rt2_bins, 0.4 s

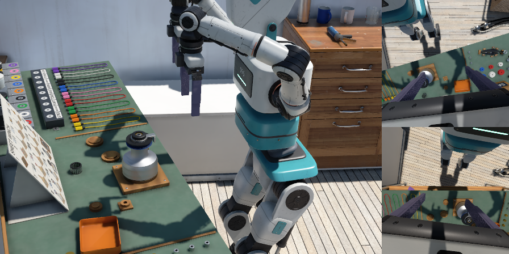R 360 -96 349, 0 0 -100, 0 100 0, 128. L 406 273 394, 0 0 -100, 0 100 0, 128. Base. Camera 738 1649 1116, -21 -84 -50, -97 23 2

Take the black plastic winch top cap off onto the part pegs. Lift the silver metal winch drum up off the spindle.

0 128 128 128 128 128 128 0 128 128 128 128 128 128 0 138 128 125
